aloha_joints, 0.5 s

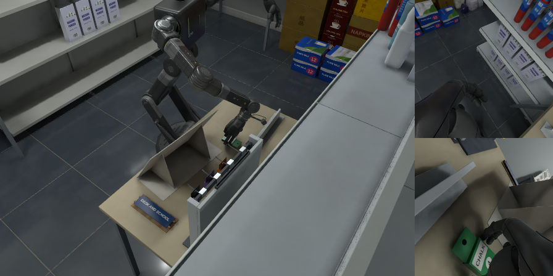R joints 70 27 -107 55 72 -95 128, 463 -332 17, -30 4 -95, -14 -99 0, 63, tips 15 7 125, 23 85 125, 6 86 125, -10 40 66, -21 39 59. L joints 43 77 -21 119 82 -88 115, 420 335 372, 26 -68 -69, -42 -72 55, 63, tips 15 -7 124, 24 -86 126, 6 -85 125, -10 -40 66, -21 -39 60. Torso joints 376. Base. Camera 903 -1482 1279, -32 62 -71, 89 45 0
[0.748, 1.348, -0.362, 2.083, 1.429, -1.538, 2.002, 0.66, 0.015, -0.007, 0.124, 0.024, -0.086, 0.126, 0.006, -0.085, 0.125, -0.010, -0.040, 0.066, -0.021, -0.039, 0.060, 1.221, 0.463, -1.874, 0.957, 1.250, -1.655, 2.232, 0.66, 0.015, 0.007, 0.125, 0.023, 0.085, 0.125, 0.006, 0.086, 0.125, -0.010, 0.040, 0.066, -0.021, 0.039, 0.059, 0.376, 0.000, 0.000, 0.000]

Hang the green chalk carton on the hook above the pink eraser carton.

[0.748, 1.348, -0.362, 2.082, 1.428, -1.538, 2.002, 0.66, 0.015, -0.007, 0.125, 0.024, -0.086, 0.126, 0.006, -0.085, 0.125, -0.010, -0.040, 0.066, -0.021, -0.039, 0.060, 1.219, 0.463, -1.874, 0.957, 1.250, -1.653, 2.232, 0.53, 0.015, 0.013, 0.125, 0.024, 0.079, 0.125, 0.006, 0.077, 0.125, -0.010, 0.040, 0.066, -0.021, 0.040, 0.059, 0.376, 0.000, 0.000, 0.000]
